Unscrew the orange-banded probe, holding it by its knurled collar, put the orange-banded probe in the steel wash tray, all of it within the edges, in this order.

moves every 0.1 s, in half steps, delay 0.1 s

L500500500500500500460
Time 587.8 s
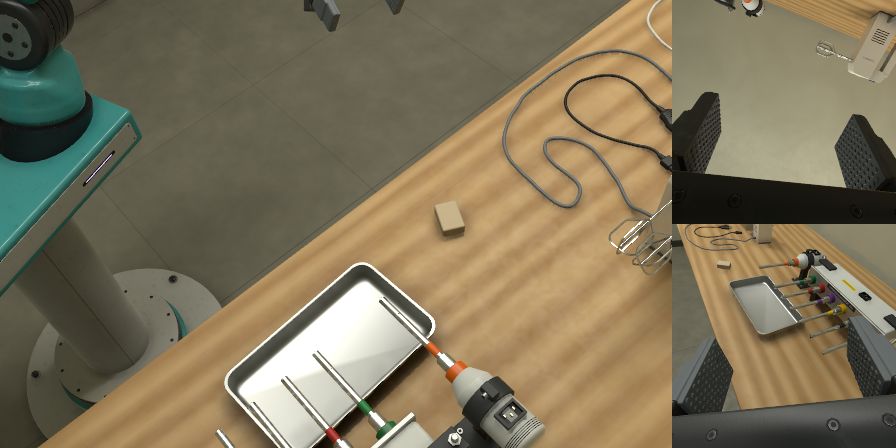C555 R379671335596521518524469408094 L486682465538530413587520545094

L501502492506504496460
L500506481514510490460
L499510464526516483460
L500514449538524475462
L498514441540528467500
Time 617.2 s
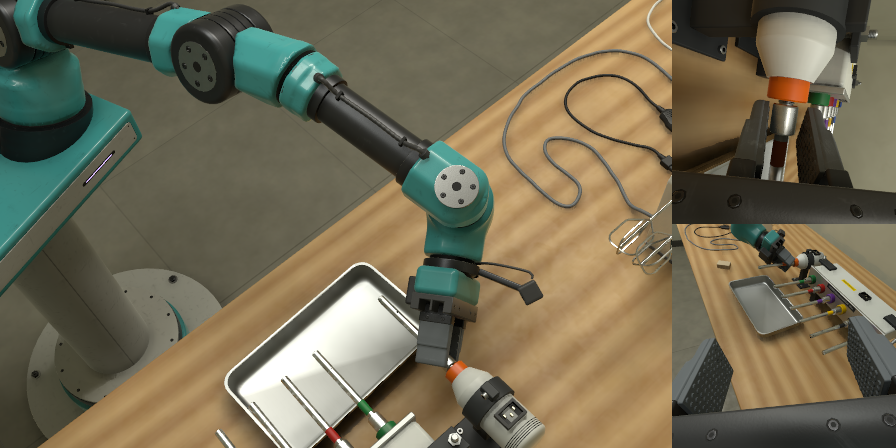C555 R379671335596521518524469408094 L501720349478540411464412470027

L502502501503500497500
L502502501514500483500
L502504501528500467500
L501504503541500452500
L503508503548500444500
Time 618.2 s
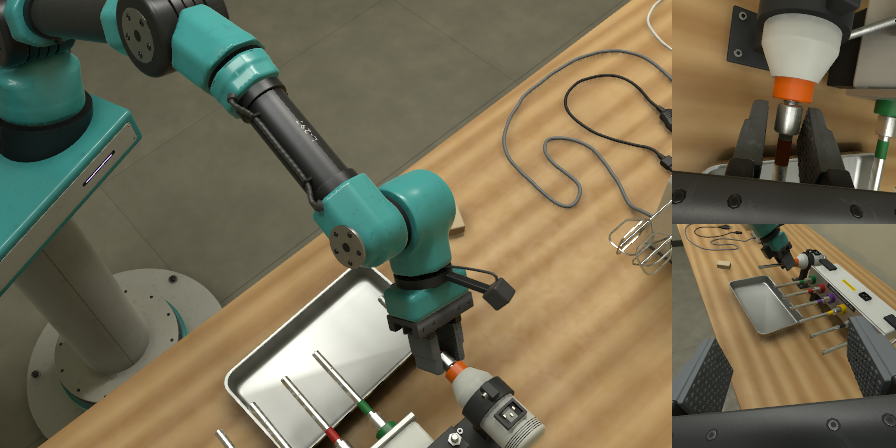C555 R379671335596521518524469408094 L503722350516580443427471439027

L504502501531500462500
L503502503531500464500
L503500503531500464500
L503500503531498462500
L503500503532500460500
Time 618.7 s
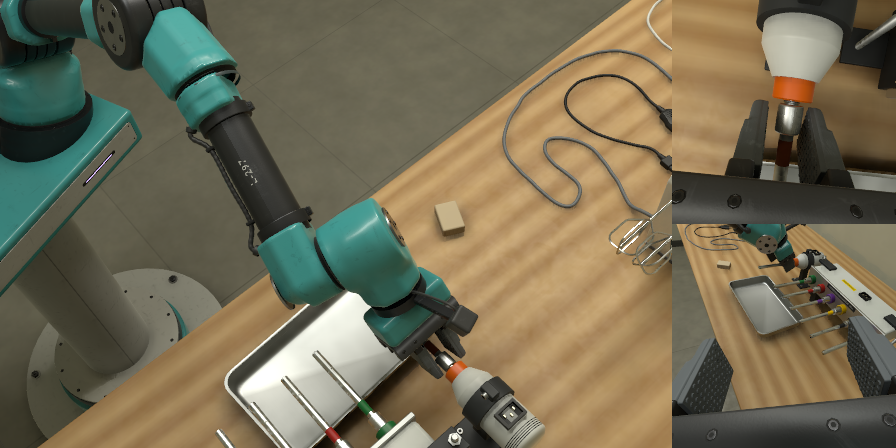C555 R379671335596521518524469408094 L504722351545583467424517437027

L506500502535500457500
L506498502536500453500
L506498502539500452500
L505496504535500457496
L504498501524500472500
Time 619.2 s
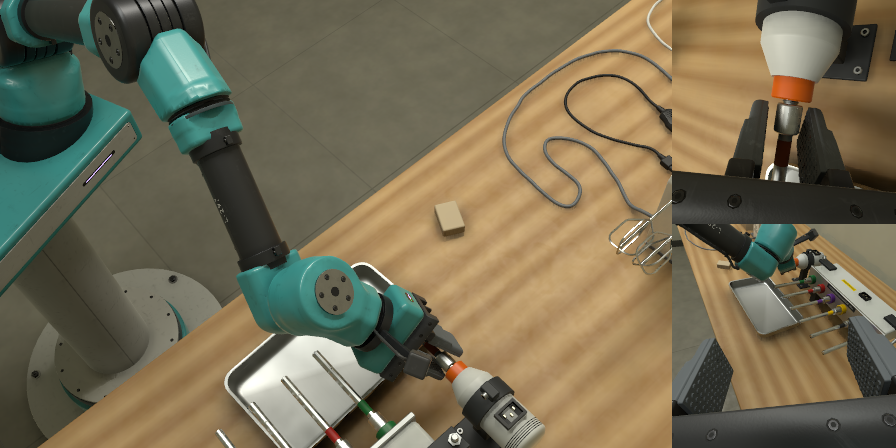C555 R379671335596521518524469408094 L505721352576565492441564451027

L502498501511500485475
L500498500504500493500
hold
hold
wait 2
L500498500490500511500
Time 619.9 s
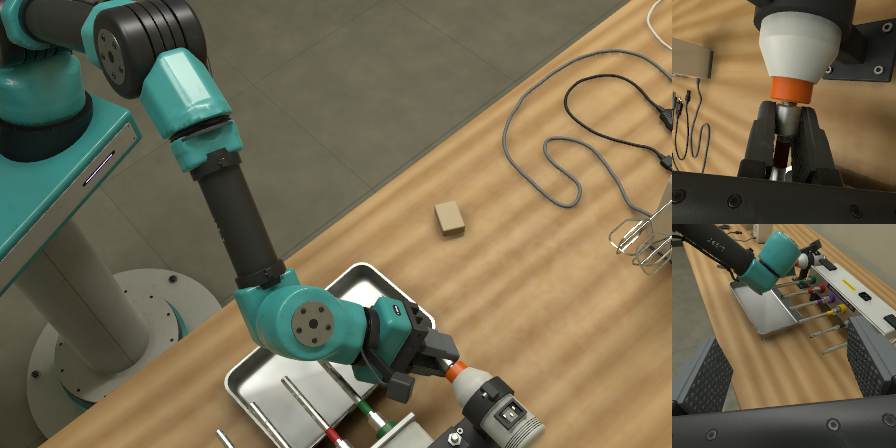C555 R379671335596521518524469408094 L505721352584554499451577459017

L498500499479500525500
L498502499469500536500
L496502499462500546500
L496502499459500548500
L496500499463500543500
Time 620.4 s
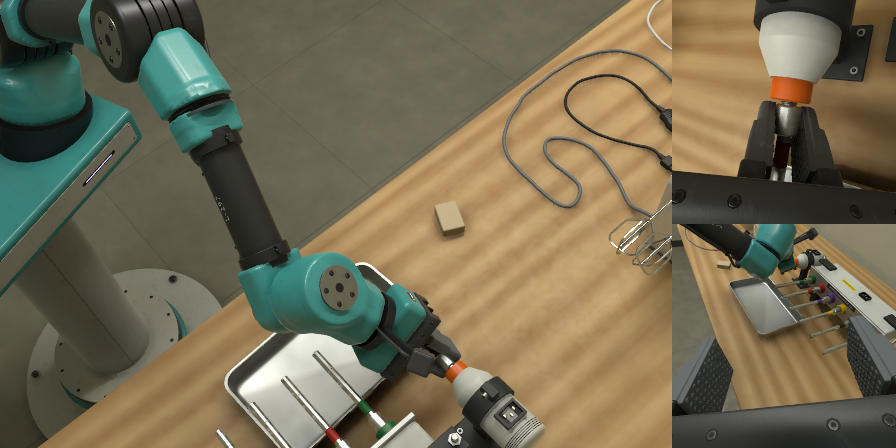C555 R379671335596521518524469408094 L504722351567573485433551445017

L496500499466500539500
L496500499469498536500
L496498499470498534500
L496498499470500534500
L496498499469498536500
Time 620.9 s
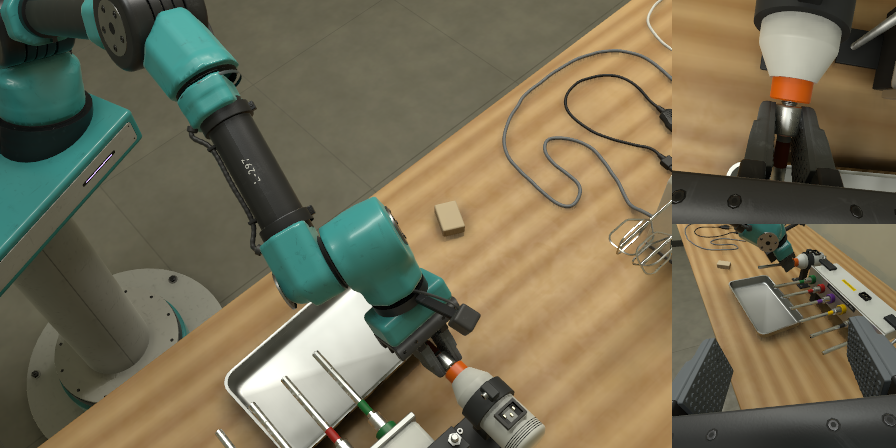C555 R379671335596521518524469408094 L503722351537584460423504436017

L496498499467498537500
L496496499466500539500
L497496497462500546500
L497494497458498550500
L497494497456498551500
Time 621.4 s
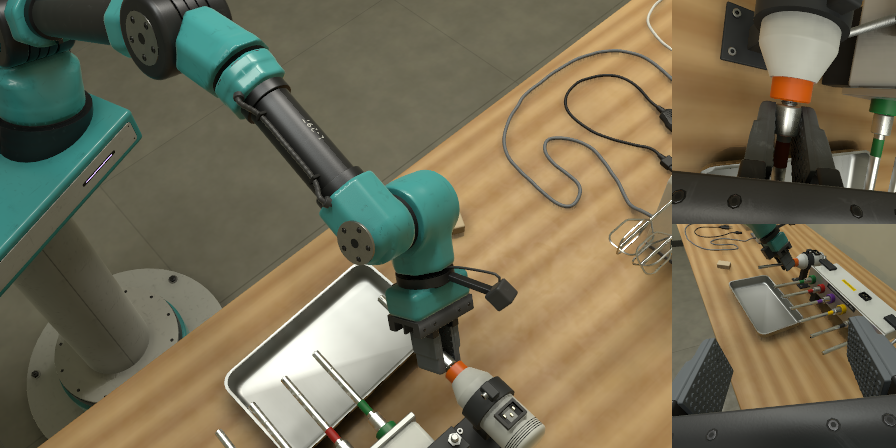C555 R379671335596521518524469408094 L502722350506575435431456443017

L497492497456498551500
L499492497462498544500
L498492499470500534500
L500492500480500523500
L500494500490500511510
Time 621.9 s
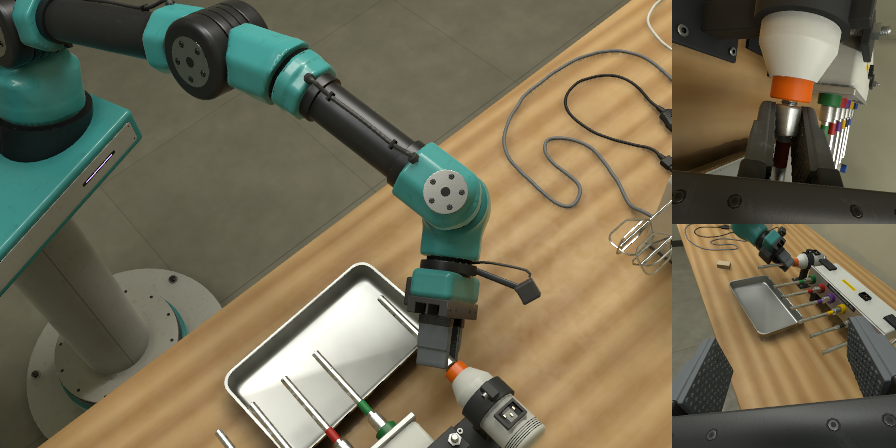C555 R379671335596521518524469408094 L501721349480545413459415466017

hold
hold
hold
L500502500501500496500
L502504501514500483500
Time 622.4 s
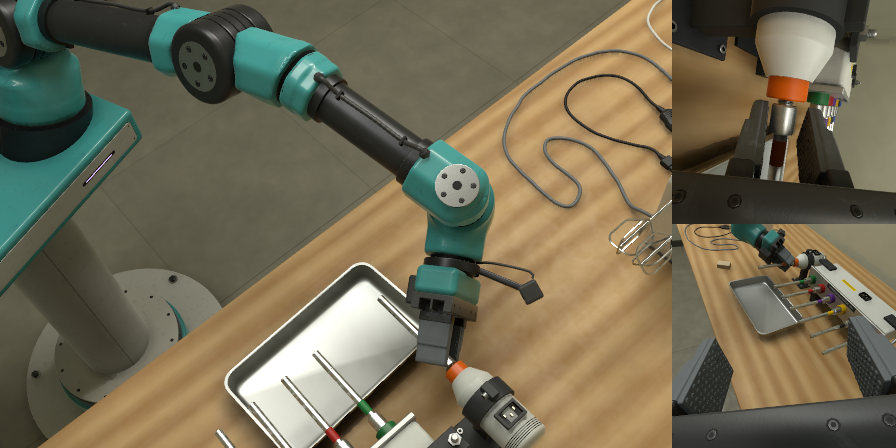C555 R379671335596521518524469408094 L501720349478540411464412470027

L502504501527498469500
L502504501538498454500
L503508503548500444500
L503506503548500444500
L505504504544500449500
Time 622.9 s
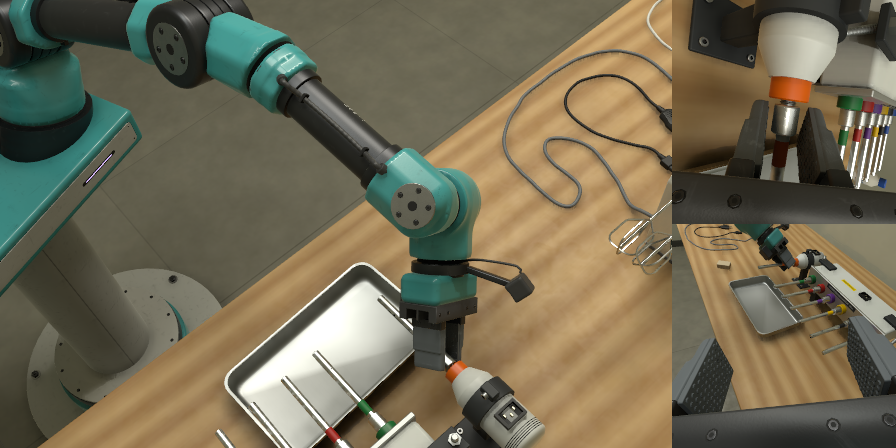C555 R379671335596521518524469408094 L502722350495566425439438450027

L505502504540498454500
L505502504535498457500
L503500503532500460500
L503500503531500462500
L502502501531500464500
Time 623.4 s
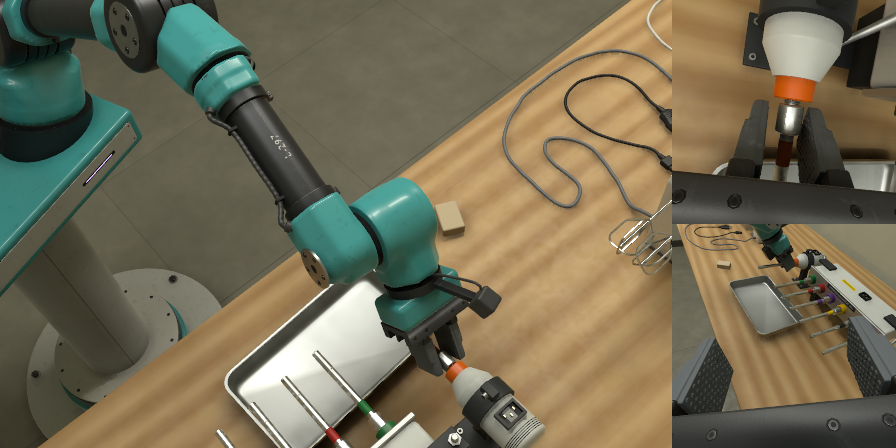C555 R379671335596521518524469408094 L503722351527584452424489437027

L504502501529500463500
L504500501529500463500
L503498503532500460500
L505498504535500457500
L505498504538500456500
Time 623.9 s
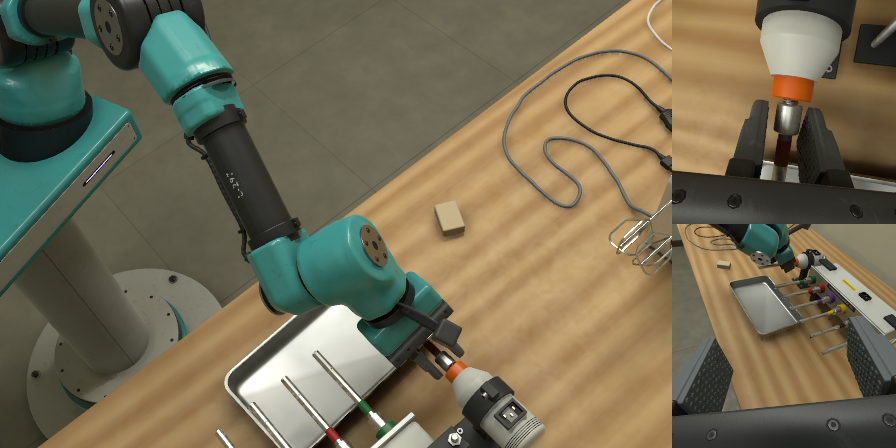C555 R379671335596521518524469408094 L504722351556580476427533440027

L506498502538500454500
L506496502536500455496
L504496501526500466500
L502500501514500482477
L502500501
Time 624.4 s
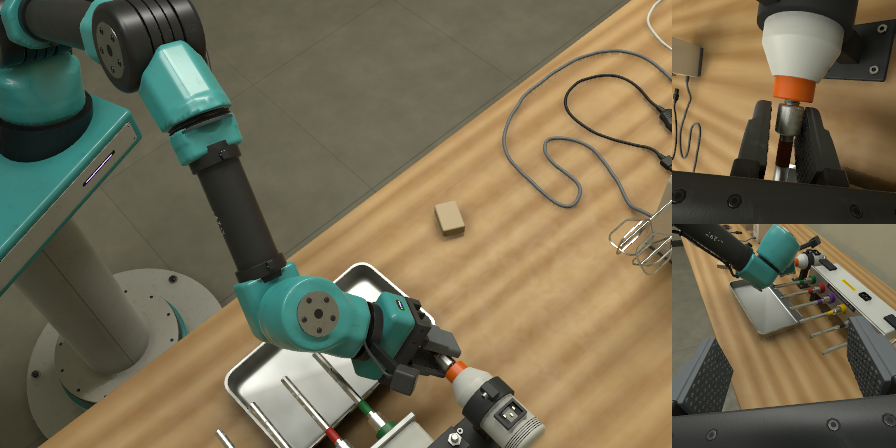C555 R379671335596521518524469408094 L505721352583556498448574457023

hold
hold
hold
L502500501492500510500
L500502500480500523500
L498504499469500538500
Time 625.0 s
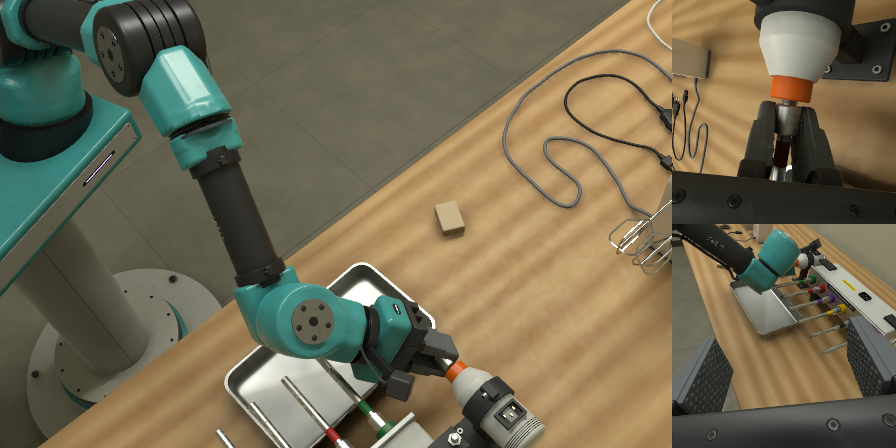C555 R379671335596521518524469408094 L505721352583556498448574457017

L496504499461500548500
L497502497459500548500
L496502499462498544500
L496502499466498539500
L498500499469498538500
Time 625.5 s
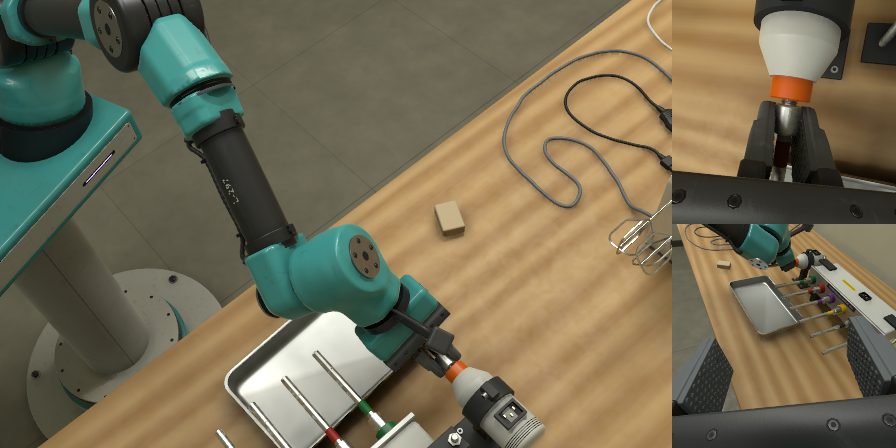C555 R379671335596521518524469408094 L504722351554580475427531439017

L496500499469498536500
L498500499470498534500
L496500499470498534500
L497498497469498538500
L497498497466498539500
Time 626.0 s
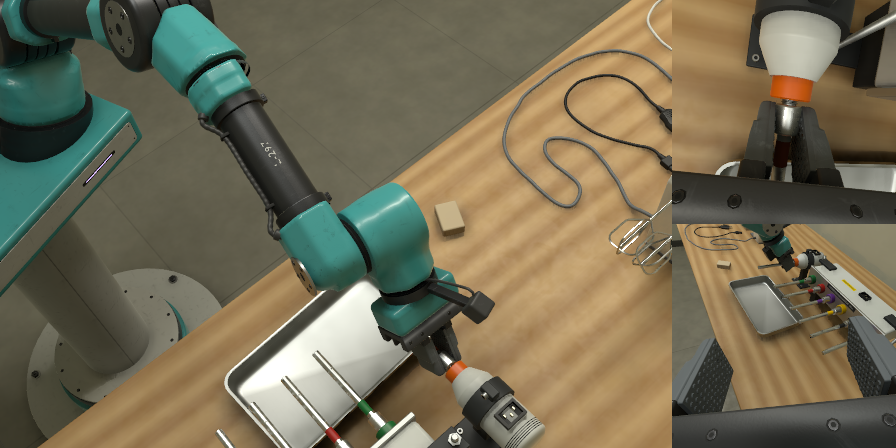C555 R379671335596521518524469408094 L503722350526583451424487437017

L497498497462498544500
L497496497458498550500
L495494496455498553500
L497494497455498553500
L497492497462500546500
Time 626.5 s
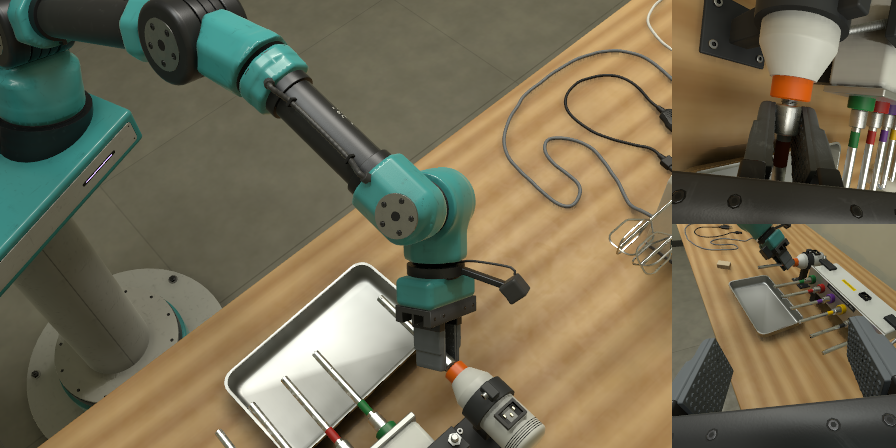C555 R379671335596521518524469408094 L501722350493565424441436451017

L499492497469500538500
L499494497480498523500
L501496498490498511500
L500496500494500504500
hold
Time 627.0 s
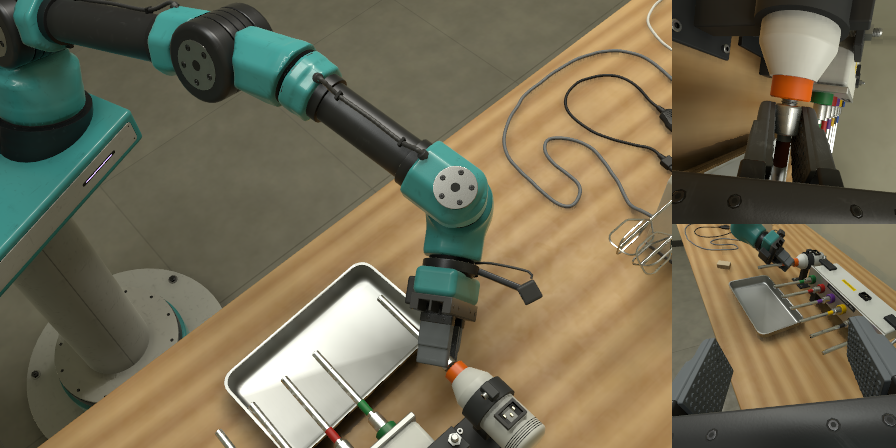C555 R379671335596521518524469408094 L501721349478541411463412469017

hold
L500496500500500500510
hold
hold
hold
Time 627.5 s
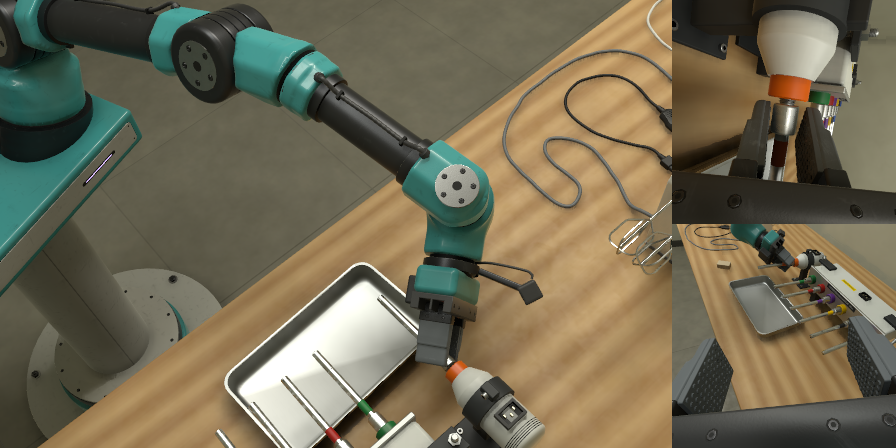C555 R379671335596521518524469408094 L501720349478540411464412470027

L500500500501500498500
L502502501511500485500
L502504501525500468500
L502506501538498456500
L503508503547498446500
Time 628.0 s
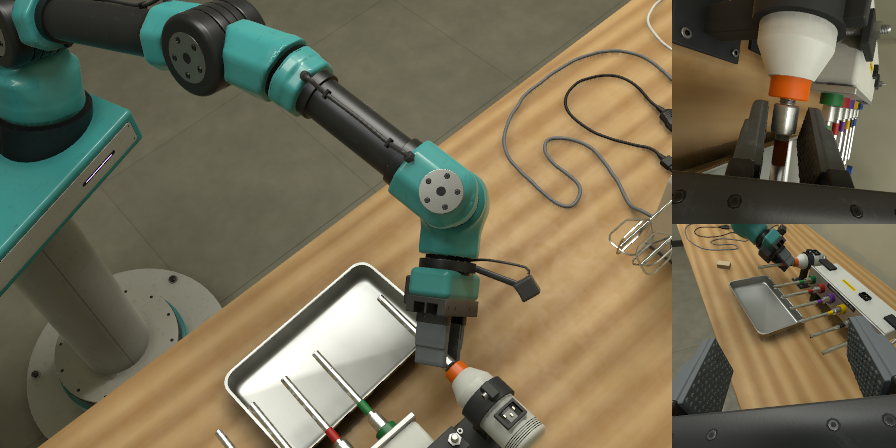C555 R379671335596521518524469408094 L501721349485553417451423460027

L505506504548500444500
L505504504544500449500
L505502504541498452500
L503500503538498456500
L504502501532500460500
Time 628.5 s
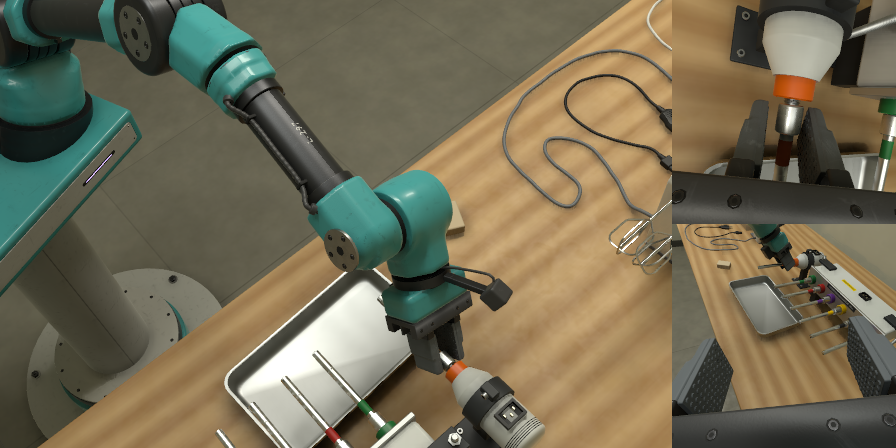C555 R379671335596521518524469408094 L503722351518581445426475438027

L504502501529500463500
L503502503531500464500
L503500503531500464500
L504500501529500463500
L504500501532500460500
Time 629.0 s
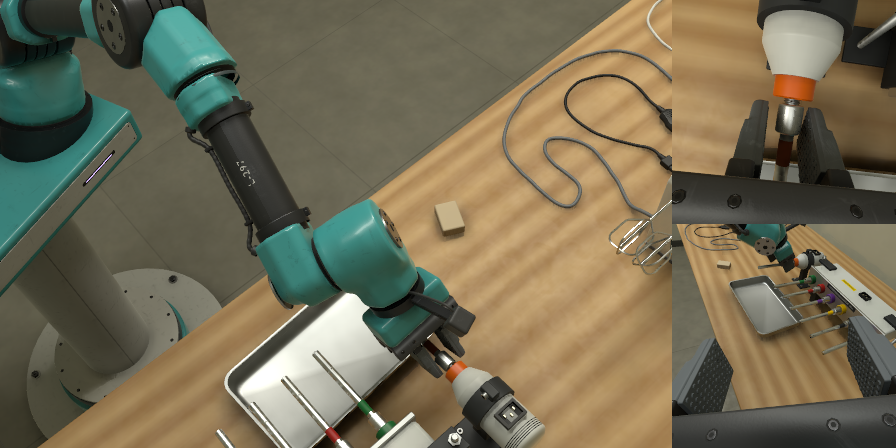C555 R379671335596521518524469408094 L504722351546583468424519438027

L505500504535500459500
L505498504536500455500
L505496504538500454500
L504496501538500454496
L504496501528500465500
